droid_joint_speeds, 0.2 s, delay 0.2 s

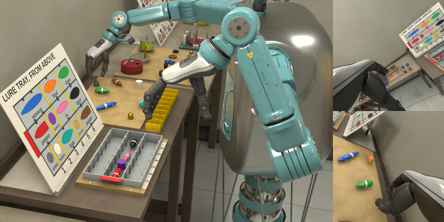R joints 81 62 -86 58 121 -46 -53, 589 -464 58, 2 2 -100, 84 54 3, 19, tips 15 23 124, 15 71 125, 7 43 74. L joints -6 77 77 119 95 -114 18, 309 475 389, 0 0 -100, -100 0 0, 96, tips 15 12 123, 21 -106 124, 4 -106 125. Torso joints 261. Base. Camera 352 1483 900, -2 -89 -45, -100 -1 5

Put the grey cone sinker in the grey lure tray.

[0.00, 0.00, 0.00, 0.00, 0.00, 0.00, 0.00, 0.80, 0.000, 0.000, 0.000, 0.000, 0.000, 0.000, 0.000, 0.000, 0.000, 0.00, 0.00, 0.00, 0.00, 0.00, 0.00, 0.00, 0.00, 0.000, 0.000, 0.000, 0.000, 0.000, 0.000, 0.000, 0.000, 0.000, 0.000, 0.000, 0.000, 0.00]
